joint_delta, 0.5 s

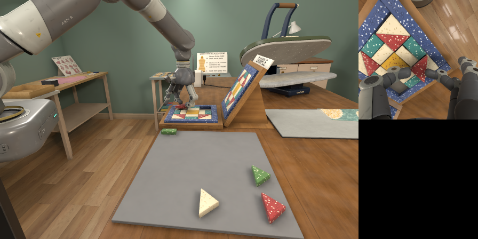R joints -9 50 26 77 -41 69 -90, 655 287 48, -1 2 -100, -35 94 2, 31, tips 0 -28 158, 30 103 172, 0 26 160, -30 103 172. Torso joints 791. Base. Camera 365 -609 340, 26 89 -36, 95 -30 -4

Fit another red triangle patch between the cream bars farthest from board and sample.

R500505500497500497499485t500503499i500504498m500496498r500505497 B500500500
